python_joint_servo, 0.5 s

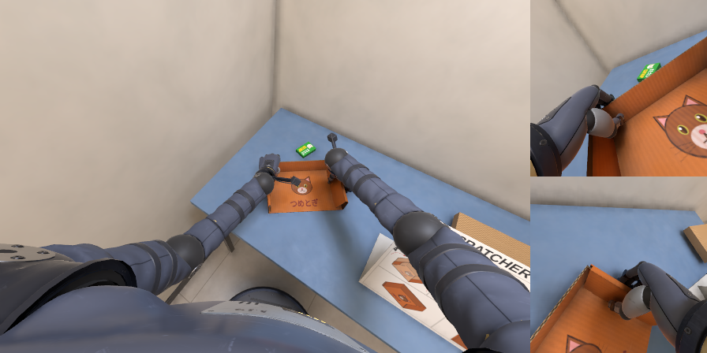R joints 45 8 -62 42 18 -72 117, 621 -161 19, 7 24 -97, 29 -93 -21, 20, tips 17 28 124, 21 62 125, 4 63 125, -13 62 121, -28 62 109. L joints 19 0 -28 59 -34 -30 63, 628 74 26, 33 -10 -94, -94 -12 -32, 0, tips 17 -48 119, 20 -59 124, 5 -57 123, -12 -56 121, -27 -58 109. Torso joints 853. Base. Head 12 57. Camera 117 15 770, 53 11 -84, 21 -98 0
right.servo_j([0.793, 0.131, -1.079, 0.733, 0.320, -1.248, 2.039])
right.gripper.move(0.020)
right.move_thumb(0.017, 0.028, 0.124)
right.move_index(0.021, 0.062, 0.125)
right.move_middle(0.004, 0.063, 0.125)
right.move_ring(-0.013, 0.062, 0.121)
right.move_little(-0.028, 0.062, 0.109)
left.servo_j([0.329, 0.003, -0.492, 1.037, -0.593, -0.521, 1.093])
left.gripper.move(0.000)
left.move_thumb(0.017, -0.048, 0.119)
left.move_index(0.020, -0.059, 0.124)
left.move_middle(0.005, -0.057, 0.123)
left.move_ring(-0.012, -0.056, 0.121)
left.move_little(-0.027, -0.058, 0.109)
torso.move(0.853)
base.move(0.000, 0.000, 0.000)
head.move(0.209, 1.000)

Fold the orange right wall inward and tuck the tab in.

right.servo_j([0.794, 0.132, -1.075, 0.728, 0.321, -1.247, 2.039])
right.gripper.move(0.000)
right.move_thumb(0.020, 0.065, 0.109)
right.move_index(0.020, 0.044, 0.117)
right.move_middle(0.004, 0.052, 0.121)
right.move_ring(-0.012, 0.057, 0.120)
right.move_little(-0.028, 0.060, 0.109)
left.servo_j([0.330, 0.004, -0.488, 1.027, -0.596, -0.522, 1.096])
left.move_thumb(0.012, -0.064, 0.111)
left.move_index(0.020, -0.034, 0.111)
left.move_middle(0.005, -0.045, 0.116)
left.move_ring(-0.011, -0.053, 0.120)
left.move_little(-0.028, -0.057, 0.109)
